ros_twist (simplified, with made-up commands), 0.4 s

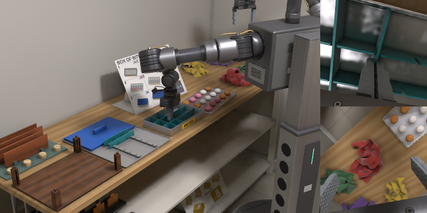R 569 -129 411, 0 0 -100, 0 100 0, 110. L 352 444 32, 0 0 -100, 44 -90 0, 2. Camera -1438 1388 991, 82 -41 -41, -45 -89 -1

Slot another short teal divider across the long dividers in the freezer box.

right_twist: {linear: {x: 0.000, y: 0.000, z: 0.000}, angular: {x: 0.00, y: 0.00, z: 0.00}}
right_gripper: {position: 0.110}
left_twist: {linear: {x: 0.000, y: 0.000, z: -0.001}, angular: {x: 0.00, y: 0.00, z: 0.00}}
left_gripper: {position: 0.020}
